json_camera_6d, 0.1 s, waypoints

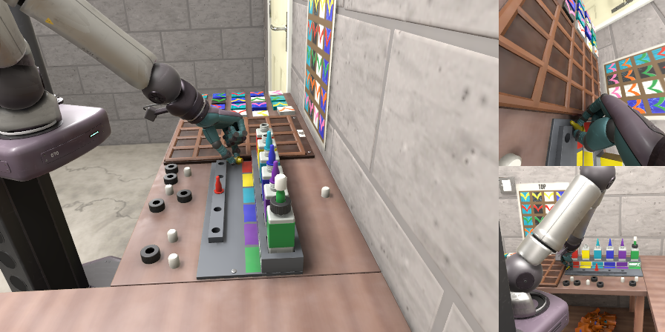R -35 -20 787, 42 88 21, 50 -42 75, 0, tips 15 36 124, 17 57 125, 7 44 67, -10 40 59, -21 41 54. Base. Camera 370, -4 -88 -47
{"arm": {"position": [-0.035, -0.020, 0.787], "rotation": [-0.752, 0.211, 0.624, 0.504, -0.424, 0.752], "gripper": 0.000, "thumb": [0.015, 0.036, 0.124], "index": [0.017, 0.057, 0.125], "middle": [0.007, 0.044, 0.067], "ring": [-0.010, 0.040, 0.059], "little": [-0.021, 0.041, 0.054]}, "base": [0.000, 0.000, 0.000]}

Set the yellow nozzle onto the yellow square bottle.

{"arm": {"position": [-0.034, -0.056, 0.765], "rotation": [-0.738, 0.130, 0.662, 0.571, -0.404, 0.715], "gripper": 0.000, "thumb": [0.017, 0.046, 0.121], "index": [0.018, 0.047, 0.122], "middle": [0.007, 0.044, 0.064], "ring": [-0.010, 0.041, 0.056], "little": [-0.021, 0.041, 0.052]}, "base": [0.000, 0.000, 0.000]}
